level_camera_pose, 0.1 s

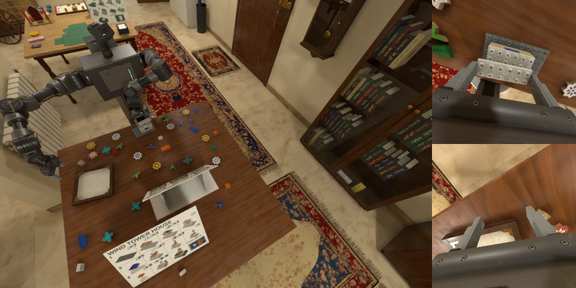R -914 1068 473, 0 100 0, -23 0 97, 80. L -499 1068 904, 1 100 0, -79 0 -61, 95. Base. Camera 1156, 4 83 55, 100 -5 0
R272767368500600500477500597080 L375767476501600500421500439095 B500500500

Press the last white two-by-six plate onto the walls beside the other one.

L371769477500600500419500441085
